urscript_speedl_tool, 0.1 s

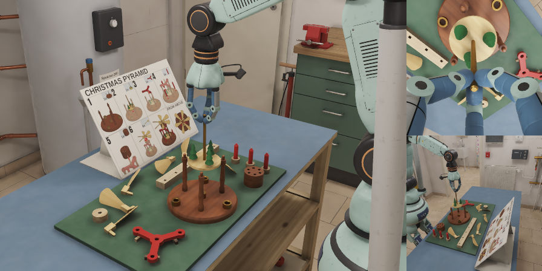R 11 461 1047, -1 100 0, -35 -1 -94, 1, tips 0 -9 146, 7 5 146, -7 4 146. Base. Camera 738, 1 44 90, 100 -2 0

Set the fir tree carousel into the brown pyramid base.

speedl(in_tool([0.001, 0.002, 0.148, 0.00, 0.00, 0.00]), a=5)
rq_move(223)
set_thumb([0.000, 0.000, 0.000])
set_index([0.000, 0.000, 0.000])
set_middle([0.000, 0.000, 0.000])
set_base([0.000, 0.000, 0.00])
